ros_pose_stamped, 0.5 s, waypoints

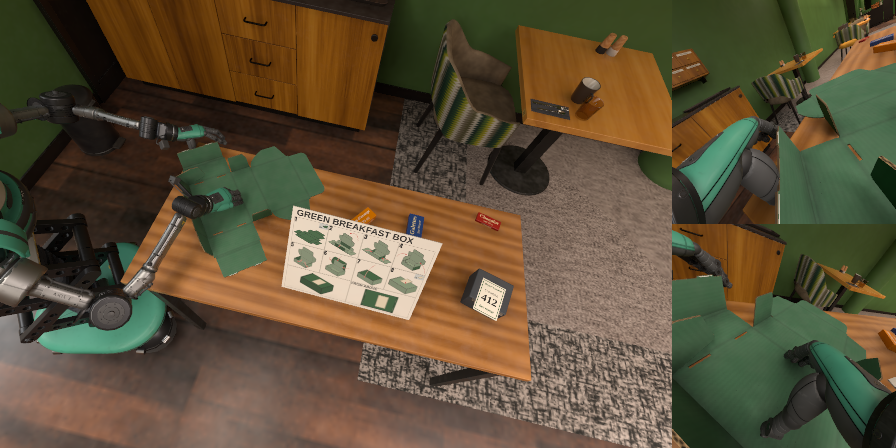R 619 -131 18, 0 30 -95, 98 17 5, 96, tips 15 -11 122, 21 104 125, 4 106 125, -13 106 121, -28 104 102. L 673 94 36, 34 -24 -91, -94 -6 -33, 96, tips 17 8 123, 21 -106 124, 4 -106 125, -13 -107 122, -28 -104 102. Base. Camera 566 -849 1065, 31 38 -87, 86 -51 9
right_pose: {position: {x: 0.6189, y: -0.1312, z: 0.0177}, orientation: {x: -0.632, y: -0.760, z: -0.117, w: 0.097}}
right_gripper: {position: 0.0960}
right_thumb: {thumb_x: 0.0148, thumb_y: -0.0108, thumb_z: 0.1224}
right_index: {index_x: 0.0212, index_y: 0.1043, index_z: 0.1247}
right_middle: {middle_x: 0.0037, middle_y: 0.1061, middle_z: 0.1255}
right_ring: {ring_x: -0.0132, ring_y: 0.1063, ring_z: 0.1213}
right_little: {little_x: -0.0279, little_y: 0.1041, little_z: 0.1023}
left_pose: {position: {x: 0.6733, y: 0.0938, z: 0.0355}, orientation: {x: -0.696, y: 0.686, z: -0.209, w: 0.033}}
left_gripper: {position: 0.0960}
left_thumb: {thumb_x: 0.0166, thumb_y: 0.0085, thumb_z: 0.1226}
left_index: {index_x: 0.0211, index_y: -0.1056, index_z: 0.1243}
left_middle: {middle_x: 0.0040, middle_y: -0.1063, middle_z: 0.1254}
left_ring: {ring_x: -0.0129, ring_y: -0.1073, ring_z: 0.1219}
left_little: {little_x: -0.0279, little_y: -0.1045, little_z: 0.1021}
base: {forward: 0.0000, left: 0.0000, turn_left: 0.000}

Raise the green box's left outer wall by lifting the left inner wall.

right_pose: {position: {x: 0.6186, y: -0.1310, z: 0.0053}, orientation: {x: -0.632, y: -0.760, z: -0.112, w: 0.102}}
right_thumb: {thumb_x: 0.0124, thumb_y: -0.0080, thumb_z: 0.1228}
right_index: {index_x: 0.0213, index_y: 0.1056, index_z: 0.1235}
right_middle: {middle_x: 0.0029, middle_y: 0.1061, middle_z: 0.1262}
right_ring: {ring_x: -0.0130, ring_y: 0.1065, ring_z: 0.1219}
right_little: {little_x: -0.0276, little_y: 0.1039, little_z: 0.1026}
left_pose: {position: {x: 0.6708, y: 0.0797, z: 0.0690}, orientation: {x: -0.683, y: 0.667, z: -0.290, w: -0.065}}
left_thumb: {thumb_x: 0.0177, thumb_y: 0.0083, thumb_z: 0.1227}
left_index: {index_x: 0.0211, index_y: -0.1058, index_z: 0.1243}
left_middle: {middle_x: 0.0041, middle_y: -0.1064, middle_z: 0.1254}
left_little: {little_x: -0.0285, little_y: -0.1045, little_z: 0.1018}
